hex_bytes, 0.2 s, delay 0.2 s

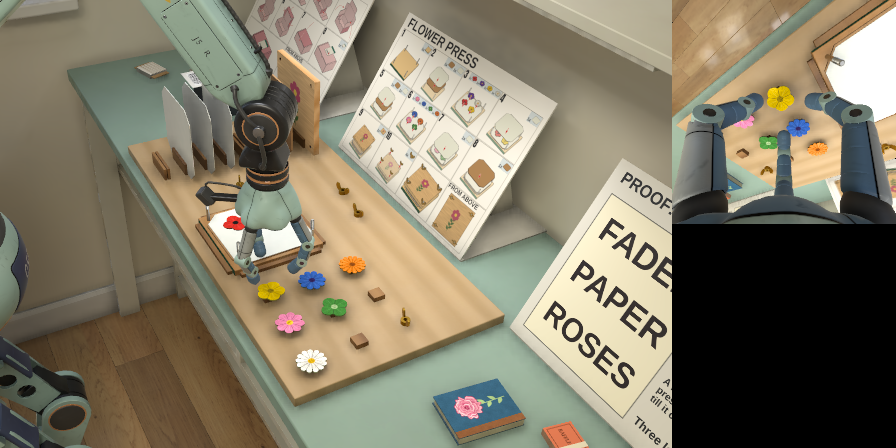R -79 753 924, -1 100 1, 56 0 83, 55, tips 0 -35 147, 31 18 147, -31 18 147. Base. Camera 1632, 2 59 81, 100 -3 0

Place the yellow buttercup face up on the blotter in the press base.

7FD7FC8048008008009D7800800800800800800800800800800800800
